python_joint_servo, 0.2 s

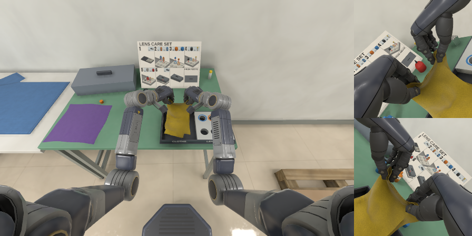R joints -20 30 17 84 19 -61 -31, 626 -53 981, 33 19 -93, 80 47 38, 0, tips 15 41 125, 22 54 127, 4 52 126, -12 45 121, -28 49 109. L joints -10 32 4 81 -152 61 148, 627 34 983, 30 -23 -92, -75 55 -38, 0, tips 15 -41 125, 22 -54 127, 3 -52 126, -12 -47 122, -28 -49 109. Torso joints 644. Base. Head 0 52. Camera 110 0 1498, 62 0 -79, 0 -100 0
right.servo_j([-0.344, 0.528, 0.302, 1.474, 0.340, -1.062, -0.545])
right.gripper.move(0.000)
right.move_thumb(0.015, 0.041, 0.125)
right.move_index(0.022, 0.054, 0.127)
right.move_middle(0.004, 0.052, 0.126)
right.move_ring(-0.012, 0.045, 0.121)
right.move_little(-0.028, 0.049, 0.109)
left.servo_j([-0.182, 0.552, 0.072, 1.415, -2.657, 1.058, 2.581])
left.gripper.move(0.000)
left.move_thumb(0.015, -0.041, 0.125)
left.move_index(0.022, -0.054, 0.127)
left.move_middle(0.003, -0.052, 0.126)
left.move_ring(-0.012, -0.047, 0.122)
left.move_little(-0.028, -0.049, 0.109)
torso.move(0.644)
base.move(0.000, 0.000, 0.000)
head.move(0.000, 0.900)

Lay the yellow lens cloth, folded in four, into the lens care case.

right.servo_j([-0.340, 0.542, 0.300, 1.424, 0.331, -1.027, -0.553])
right.move_thumb(0.016, 0.058, 0.119)
right.move_index(0.021, 0.042, 0.122)
right.move_middle(0.004, 0.047, 0.123)
left.servo_j([-0.180, 0.569, 0.070, 1.364, -2.654, 1.028, 2.557])
left.move_thumb(0.016, -0.057, 0.118)
left.move_index(0.020, -0.043, 0.122)
left.move_middle(0.004, -0.047, 0.124)
head.move(0.002, 0.898)
